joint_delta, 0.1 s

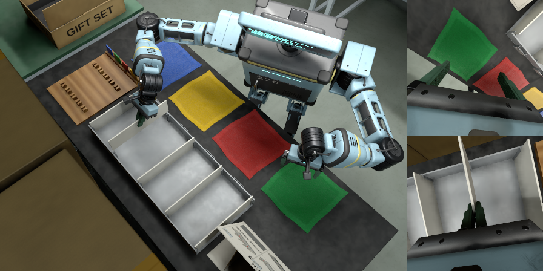R joints 81 86 -52 120 67 -82 62, 462 -481 133, 39 -20 -90, -47 -88 0, 5. L joints 108 35 -61 107 91 -115 70, 469 171 207, 0 0 -100, 0 -100 0, 110. Torso joints 423. Base. Camera 1140 69 1479, -46 -18 -87, -36 93 0

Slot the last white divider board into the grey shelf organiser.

R495497497501493505504495 B500500500
